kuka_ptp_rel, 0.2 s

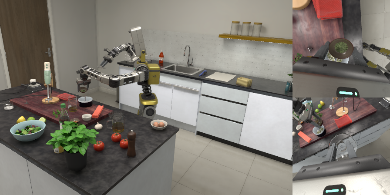R joints 143 60 -117 133 -93 47 46, 422 -122 299, 65 44 -62, 56 -83 0, 31. L joints 87 39 -75 75 -87 83 -25, 571 180 155, 17 -31 -93, -87 -49 0, 70. Torso joints 473. Base. Camera 258 2146 831, -12 -93 -36, -99 11 3

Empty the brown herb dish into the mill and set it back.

R: GRIP(21.1)
L: PTP_REL {A1 -4.75, A2 5.07, A3 3.17, A4 4.92, A5 2.00, A6 -7.83, A7 -2.29}
L: GRIP(60.5)
